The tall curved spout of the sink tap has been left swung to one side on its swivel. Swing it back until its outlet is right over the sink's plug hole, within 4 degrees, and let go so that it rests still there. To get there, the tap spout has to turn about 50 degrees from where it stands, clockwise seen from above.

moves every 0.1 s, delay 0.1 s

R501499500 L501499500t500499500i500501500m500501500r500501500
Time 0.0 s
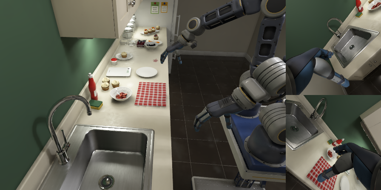C536 R541607479500600500400500509081t513490603i518589604m503590605r489590602e630526441 L557601351500600500600500491081t513510603i518411604m503411605r489410602e659531363

L498500502499501500500t500489501i500512501m500512500r500512500
L494501506498502501500i500514501
L485503514495505502500t500486501i500513501m500512500r500512500
L475505523492508502500t500498500i499500500m500500499
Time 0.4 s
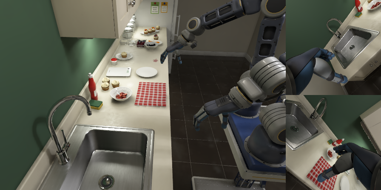C536 R541606479500600500400500509081t513490603i518589604m503590605r489590602e630526441 L554601353499600496599501488063t513499605i518425606m503422605r489422602e656530363

L467507529490511501500t500486500i500506500m500504500r500506500
L463508531489513501500t500496500i500503500m500505500
L461509532489514501500i500503500m500505501
L461509533489515501500t500496500i500502500m500502500
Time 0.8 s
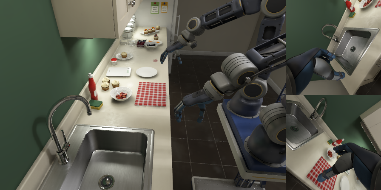C536 R541607479500600500400500509081t513490603i518589604m503590605r489590602e630526441 L538605366496598481595498470052t513492605i517428606m503427605r490427602e638526366

L461508533489515501500t501481497i500510499m500505499
L461508533490515502500t500499500i500499500m500501500
L462509532491515503500t500506500i500498500
L461509532492515504500
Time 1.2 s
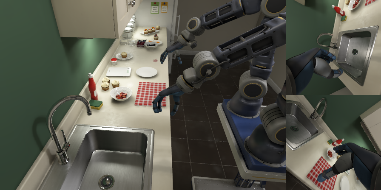C536 R541607479500600500400500509081t513490603i518589604m503590605r489590602e630526441 L520609379489594468586493450045t513486605i517430606m503429605r490428602e619526371

L461509532492515505500
L461509531492514507500
L461509531492514509500
L461509531493513510500
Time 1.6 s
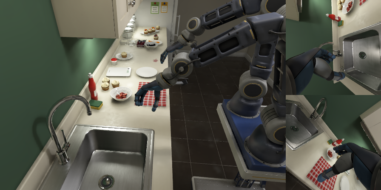C536 R541606479500600500400500509081t513490603i518589604m503590605r489590602e630526441 L502613392473588461575493434051t513492605i517429606m503428606r490428602e602530377

L461510530493512511500
L461510529493511513500
L462510528493510514500
L462510527493510515500
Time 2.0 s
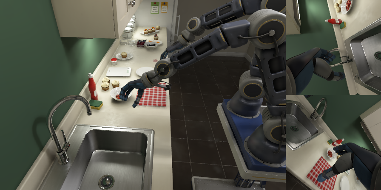C536 R541607479500600500400500509081t513490603i518589604m503590605r489590602e630526441 L484617404452577458564497423052t513493605i517429606m503428606r490428602e590537388

L462511527493509516500
L462511526493507516500
L460511525494506516500
L457512524494504516500
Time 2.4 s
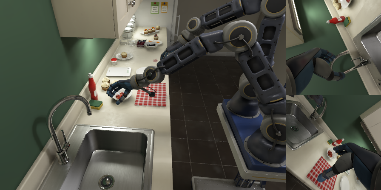C536 R541607479500600500400500509081t513490603i518589604m503590605r489590602e630526441 L466622415432559457554502416052t513493605i517429606m503428606r490428602e580550406

L455514523495502516500
L455514522496501515500
L457514516497500512500
L460513510498499509500
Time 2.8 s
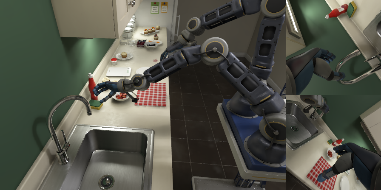C536 R541607479500600500400500509081t513490603i518589604m503590605r489590602e630526441 L446627424421541455552507415052t513493605i517429606m503428606r490428602e569573420

L466512502500499506500
L474510498
L482506495500500502500
L489504496
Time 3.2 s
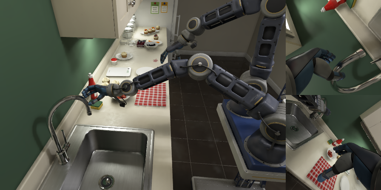C536 R541607479500600500400500509081t513490603i518589604m503590605r489590602e630526441 L433632424419536454552510415052t513493605i517429606m503428606r490428602e560587419

L495502497
hold
hold
hold
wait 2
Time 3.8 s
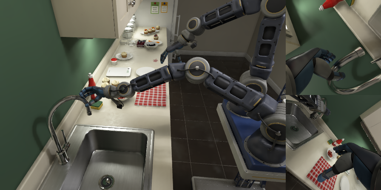C536 R541607479500600500400500509081t513490603i518589604m503590605r489590602e630526441 L432633424419536454552510415052t513493605i517429606m503428606r490428602e559588418

L502497499
hold
hold
Lt500499500m500501500r500501500
Lt500488500i500511500m500512500r500512500
